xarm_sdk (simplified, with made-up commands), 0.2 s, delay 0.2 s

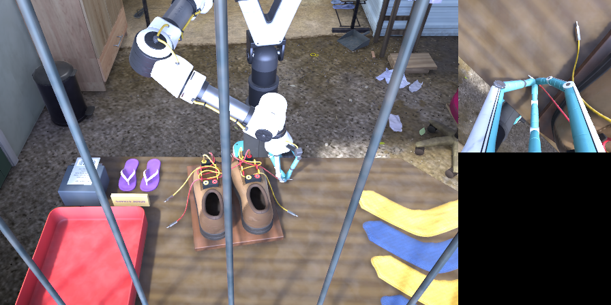R 468 -21 819, 4 21 -98, 7 -98 -21, 0, tips 0 -4 199, 5 5 200, -7 4 199. Base. Camera 1298 -304 1835, -69 8 -72, 14 99 -2
arm.set_servo_cartesian([467.6, -20.7, 819.3, -168.0, -2.9, 3.3])
arm.set_gripper_position(0)
arm.move_thumb(0.0, -3.5, 199.1)
arm.move_index(5.3, 4.7, 199.7)
arm.move_middle(-6.7, 3.7, 199.4)
base.move(0.0, 0.0, 0.0)

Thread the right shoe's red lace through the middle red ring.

arm.set_servo_cartesian([467.3, -20.7, 816.2, -167.9, -3.0, 3.2])
arm.move_thumb(0.0, 6.6, 195.0)
arm.move_index(-7.3, -3.7, 193.3)
arm.move_middle(6.3, -3.7, 193.9)
base.move(-0.1, 0.0, 0.0)
